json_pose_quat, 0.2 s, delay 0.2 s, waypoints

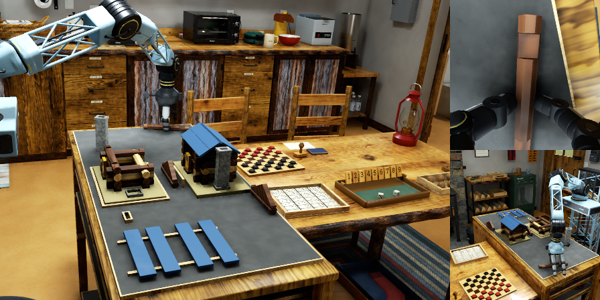R 767 476 896, 1 1 -100, 34 94 1, 17, tips 0 -21 174, 30 110 168, 0 19 177, -30 110 169. Camera 226 -1469 1564, 37 86 -36, 93 -37 7
{"arm": {"position": [0.767, 0.476, 0.896], "rotation": [0.003, 0.174, 0.985, 0.005], "gripper": 0.017, "thumb": [0.000, -0.021, 0.174], "index": [0.030, 0.110, 0.168], "middle": [0.000, 0.019, 0.177], "ring": [-0.030, 0.110, 0.169]}}

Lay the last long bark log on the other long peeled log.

{"arm": {"position": [0.762, 0.466, 0.915], "rotation": [0.002, 0.176, 0.984, 0.004], "gripper": 0.003, "thumb": [0.000, 0.006, 0.162], "index": [0.030, 0.098, 0.175], "middle": [0.000, -0.021, 0.154], "ring": [-0.030, 0.105, 0.172]}}
